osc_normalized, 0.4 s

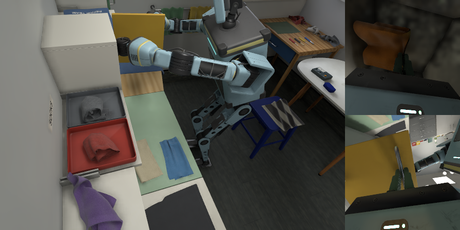R 453 -99 390, -10 98 -18, -99 -10 0, 10. L 823 97 435, 98 16 -12, 12 2 99, 4. Base. Camera 575 979 1012, -17 -64 -75, -98 15 10

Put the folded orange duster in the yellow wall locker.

[0.000, 0.000, 0.000, 0.000, 0.000, 0.000, 1.00, -0.105, -0.017, -0.095, -0.017, 0.106, 0.000, 0.94, 0.000, 0.000, 0.000]
